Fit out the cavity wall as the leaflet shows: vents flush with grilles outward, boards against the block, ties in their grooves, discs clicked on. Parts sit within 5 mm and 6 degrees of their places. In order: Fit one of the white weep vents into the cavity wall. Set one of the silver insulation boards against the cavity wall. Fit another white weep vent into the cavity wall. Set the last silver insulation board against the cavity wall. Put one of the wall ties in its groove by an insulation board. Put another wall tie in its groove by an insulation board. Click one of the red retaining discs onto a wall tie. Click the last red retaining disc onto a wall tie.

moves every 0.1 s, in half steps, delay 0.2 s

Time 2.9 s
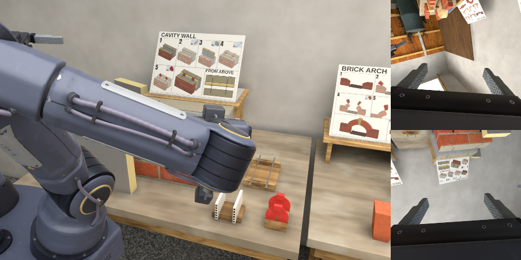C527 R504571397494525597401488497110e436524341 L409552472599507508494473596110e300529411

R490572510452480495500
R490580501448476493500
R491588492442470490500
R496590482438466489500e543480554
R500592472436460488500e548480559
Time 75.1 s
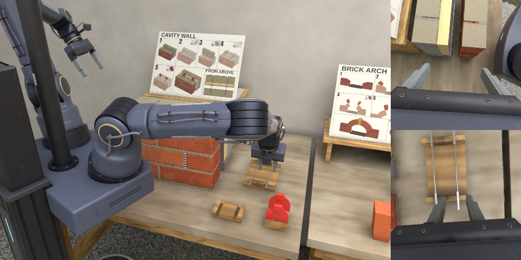C527 R565672509512593535594500467039e529583424 L397599582548586483465501406101e354514523

R523550559501502499500
R519556547e513558549
R510548527
R504534513
R500514503
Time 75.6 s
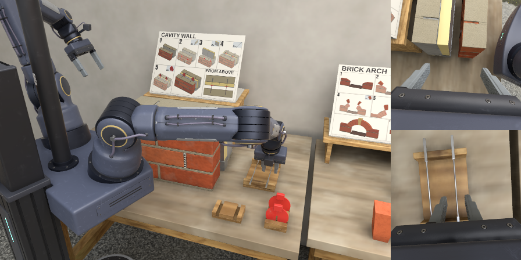C527 R570683522512593535594501465034e533594437 L397599582548586482465501406101e354514523

R499504499
hold
R500498497500500500466
R499498499
hold
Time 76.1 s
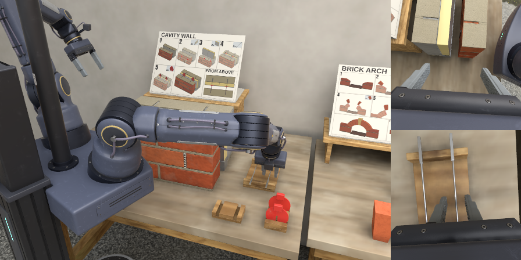C527 R571688524513593536594500465034e533598440 L397599582548586483465501406101e354514523

hold
hold
hold
hold
hold
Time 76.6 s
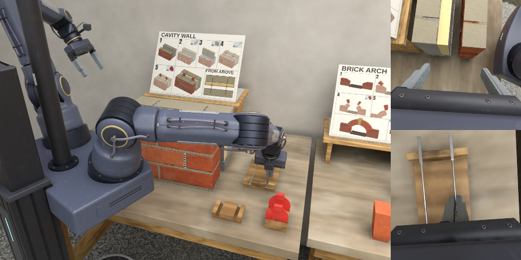C527 R571688524513593536594500465003e533598440 L397599582548586482465501406101e354514523

R499486499
R499468499
R496442501
R489420503e496448487
R477402506e494440489
R466396509e490432487
R460394512e487428493
